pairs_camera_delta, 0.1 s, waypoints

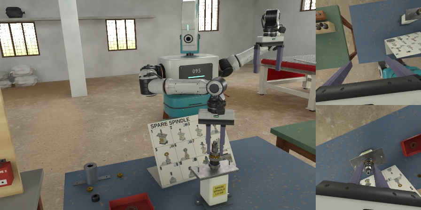R 224 180 974, 4 96 29, -98 -2 21, 37. L 557 -181 1265, 4 96 29, -94 13 -31, 128. Base. Camera 689, -4 -96 -29

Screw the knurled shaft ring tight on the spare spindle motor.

R: position x=+0 y=-1 z=+1 rotation rx=+1.3 ry=+32.8 rz=+9.9 grip=-36 | L: position x=+0 y=+1 z=+0 | base forward=+0 left=+0 turn_left=+0.0
